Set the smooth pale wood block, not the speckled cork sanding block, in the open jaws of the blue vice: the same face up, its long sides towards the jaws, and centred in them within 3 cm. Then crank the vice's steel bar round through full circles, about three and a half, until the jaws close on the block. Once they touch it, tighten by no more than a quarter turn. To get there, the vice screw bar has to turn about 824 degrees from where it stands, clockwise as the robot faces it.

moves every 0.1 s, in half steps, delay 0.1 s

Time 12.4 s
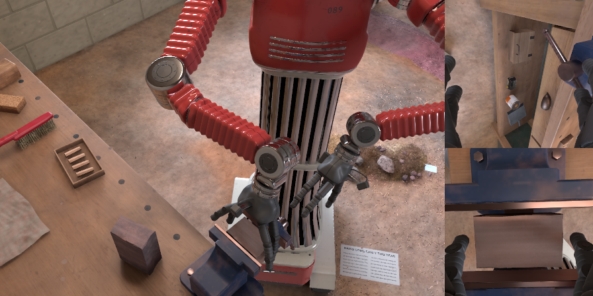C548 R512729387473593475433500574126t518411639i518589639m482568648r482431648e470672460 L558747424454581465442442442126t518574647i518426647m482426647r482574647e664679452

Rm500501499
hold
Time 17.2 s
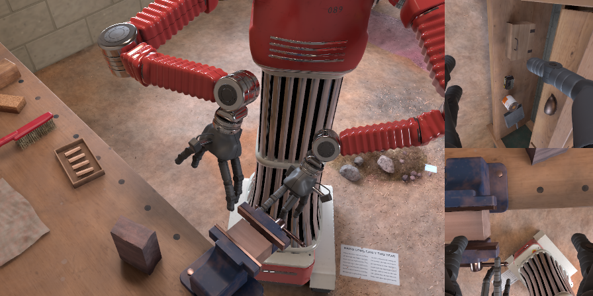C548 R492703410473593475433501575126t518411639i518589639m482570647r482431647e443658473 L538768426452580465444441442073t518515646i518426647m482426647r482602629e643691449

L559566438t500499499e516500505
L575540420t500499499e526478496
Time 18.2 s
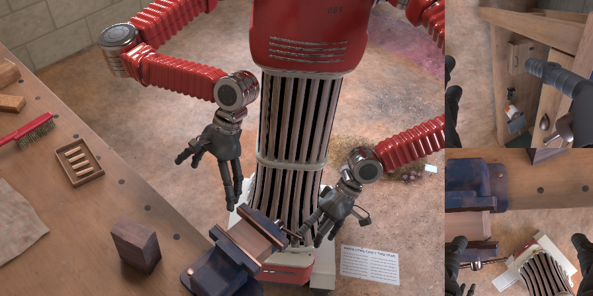C548 R492703409473593475433500575126t518411639i518589639m482570647r482431647e443657474 L557753406455583465442444441072t518514645i518426647m482426647r482577646e655670444

L432444569t500501501e473502490
L423474579t500501501e456520489
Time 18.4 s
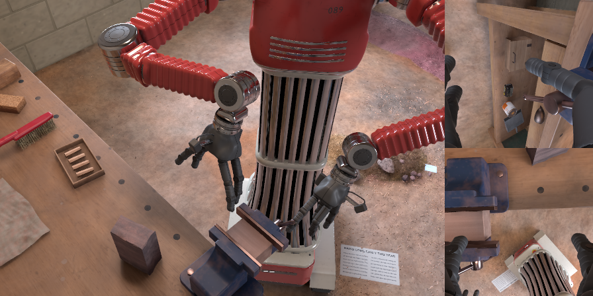C548 R492703409473593475433500575126t518411639i518589639m482570647r482431647e443657473 L551748412455583465443444440073t518514646i518426647m482426647r482579645e653670444

L423510579e445540493
L427538573e441556501
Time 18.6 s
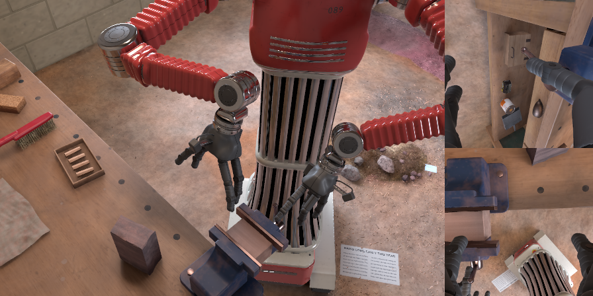C548 R492703409473593475433500575126t518411639i518589639m482570647r482431647e443658473 L544749419455582465444443440073t518515646i518426647m482426647r482588641e648674443

L449568555e451564510
L470590535e461566517
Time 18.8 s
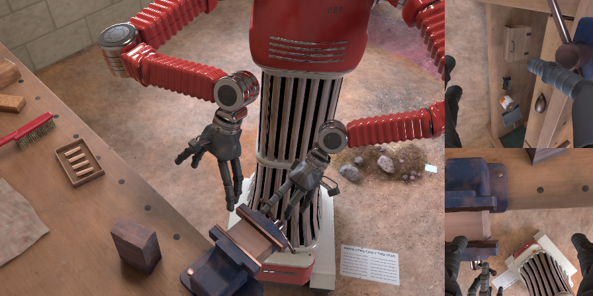C548 R492703409473593475433501575126t518411639i518589639m482570647r482431647e443657473 L538755424454582465444443440073t518515646i518426647m482426647r482597634e643680444

L496598508e479554520
L520594483t500499499e493538517
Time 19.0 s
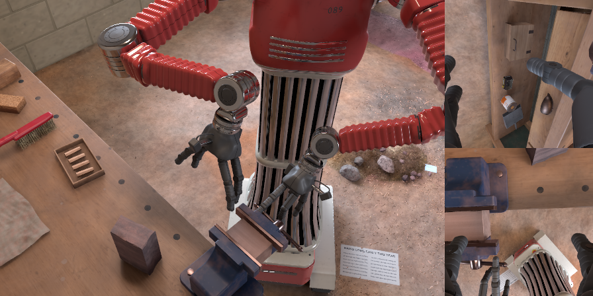C548 R492703410473593475433501575126t518411639i518589639m482570647r482431647e443658473 L537765426453581465444442441073t518515646i518426647m482426647r482602630e641687446

L538572462e506516511
L549552452t500499499e514500504
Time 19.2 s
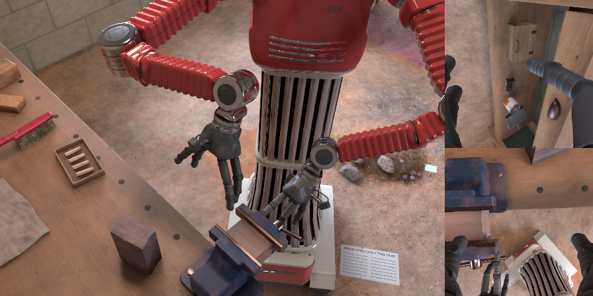C548 R491703410473593475433501575126t518411639i518589639m482570647r482431647e443658473 L539772423452581465442441443073t518514646i518426647m482426647r482602630e641689447

L549526450t500499499
L541510459
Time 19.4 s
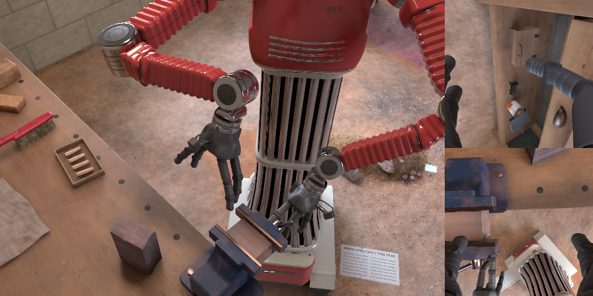C548 R491703409473593475433501575126t518411639i518589639m482570647r482431647e443658474 L543776419453581465441442444072t518514645i518426647m482426647r482597634e642688447

L527500474
hold
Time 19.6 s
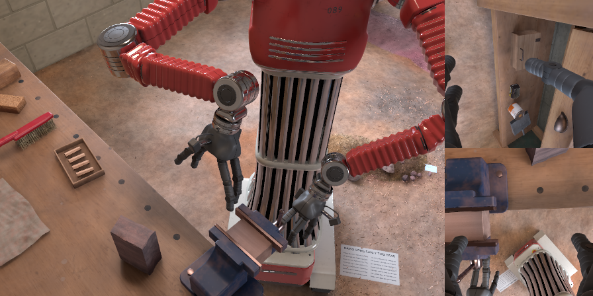C548 R491703409473593475433501575126t518411639i518589639m482570647r482431647e443658473 L545776416454582466441443443071t518513645i518426647m482426647r482594636e643687447

hold
hold
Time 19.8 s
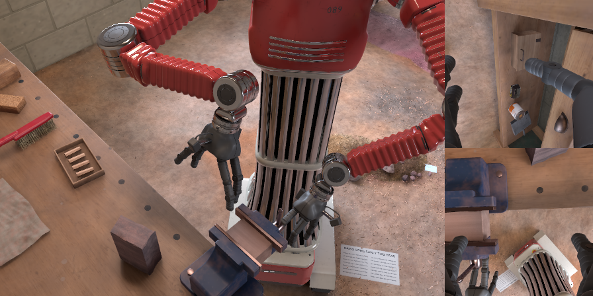C548 R491703410473593475433501575126t518411639i518589639m482570647r482431647e443658473 L545776416454582466441443444071t518513645i518426647m482426647r482594636e643687447

hold
Lt500501501
L510498499
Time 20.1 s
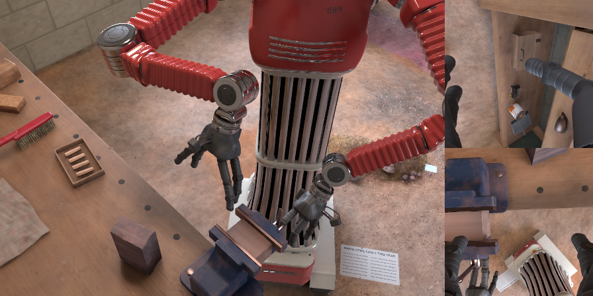C548 R491703410473593475433501575126t518411639i518589639m482570647r482431647e443658473 L545776416454582466440443444072t518514645i518426647m482426647r482594636e643687447

L504496511
L510494528
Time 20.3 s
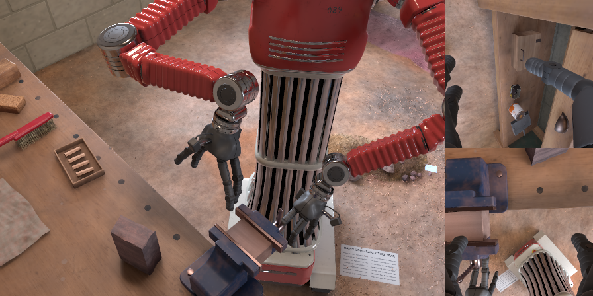C548 R491703409473593475433501575126t518411639i518589639m482570647r482431647e443658473 L545776418454582465441443443073t518514646i518426647m482426647r482593637e643687447

L523492545
L535486547e544502517
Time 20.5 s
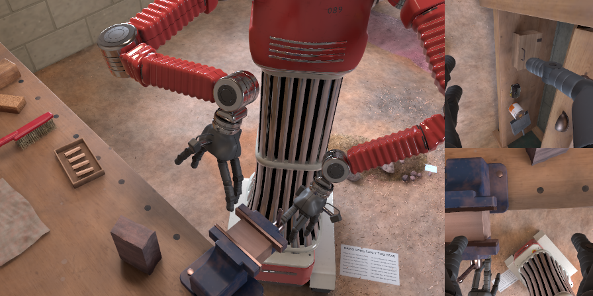C548 R492703409473593475433501575126t518411639i518589639m482570647r482431647e443658473 L547775421454582465442443442073t518514646i518426647m482426647r482592638e646689449

L537476540
L532460527
